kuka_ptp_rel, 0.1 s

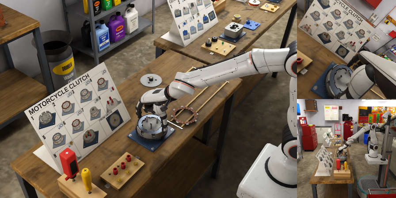R joints -18 8 116 -33 26 33, 624 168 76, 1 1 -100, 100 1 1, 81, tips 23 -4 176, 21 133 178, 9 63 89, -14 60 80, -31 60 72. Torso joints 474. Base. Camera -9 1026 1108, 46 -61 -65, -80 -61 0

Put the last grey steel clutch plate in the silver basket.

GRIP(83.3)
